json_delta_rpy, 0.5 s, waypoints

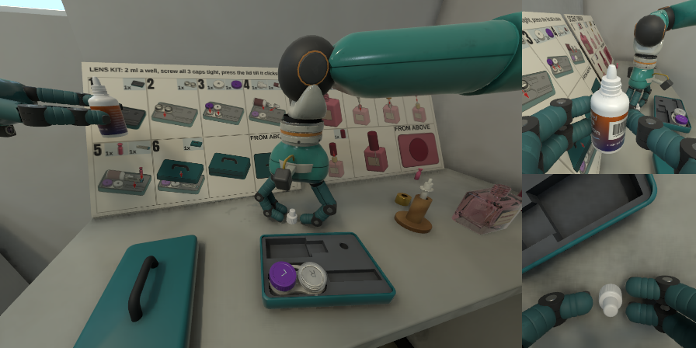R 422 -140 3, -1 0 -100, 60 80 0, 26, tips 0 -22 130, 12 21 131, -12 21 131. L 501 131 184, 6 -98 -18, -100 -6 -1, 26, tips 0 22 145, 12 -21 146, -12 -21 146. Base. Head -14 26. Camera 194 -23 217, 87 -22 -44, -25 -97 0

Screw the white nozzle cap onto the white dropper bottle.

{"right": {"position": {"x": 0.0, "y": 0.0, "z": -5.8}, "rotation": {"roll": 0.1, "pitch": 0.1, "yaw": 0.0}, "thumb": {"thumb_x": 0.0, "thumb_y": 0.0, "thumb_z": -0.3}, "index": {"index_x": 0.0, "index_y": 0.3, "index_z": 0.1}, "middle": {"middle_x": 0.0, "middle_y": 0.3, "middle_z": 0.1}}, "left": {"grip": 0.09, "thumb": {"thumb_x": 0.0, "thumb_y": -12.3, "thumb_z": -4.5}, "index": {"index_x": 0.0, "index_y": 8.1, "index_z": -2.1}, "middle": {"middle_x": 0.0, "middle_y": 10.7, "middle_z": -3.6}}, "head": {"pan": 0.0, "tilt": -0.1}}
